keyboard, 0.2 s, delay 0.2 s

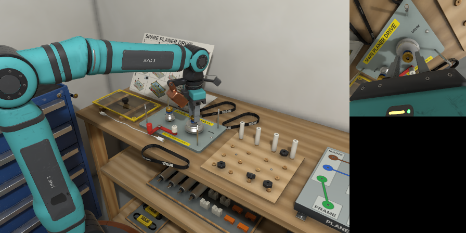R 49 533 892, 0 100 0, 32 0 -95, 39. Camera 612, -2 51 86, 100 5 0

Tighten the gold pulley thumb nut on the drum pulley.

> e21 x39
